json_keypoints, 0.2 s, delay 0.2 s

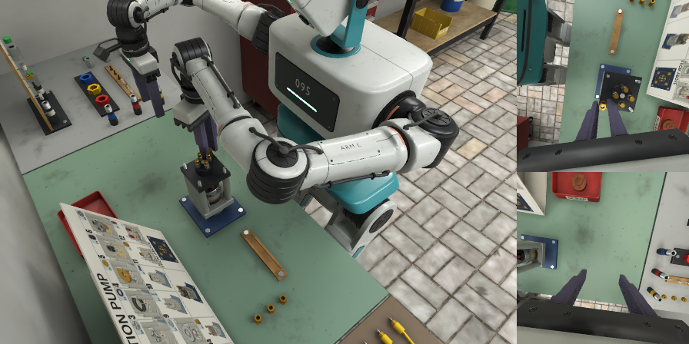R 377 -361 192, 0 0 -100, 4 -100 0, 77. L 333 -120 186, 0 0 -100, 93 36 0, 20. Base. Camera 574 458 815, -36 -54 -76, -82 57 -1
{"right": {"points": [376.6, -360.9, 312.5, 374.9, -312.3, 192.5, 378.8, -409.3, 192.4]}, "left": {"points": [333.0, -120.6, 306.3, 351.6, -113.0, 186.3, 314.1, -127.3, 186.3]}, "base": [0.0, 0.0, 0.000]}

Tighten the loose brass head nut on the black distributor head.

{"right": {"points": [377.1, -360.9, 312.3, 375.2, -312.3, 192.4, 379.1, -409.3, 192.3]}, "left": {"points": [334.6, -120.9, 306.4, 355.7, -107.9, 186.4, 313.7, -133.3, 186.4]}, "base": [-0.1, 0.0, 0.000]}
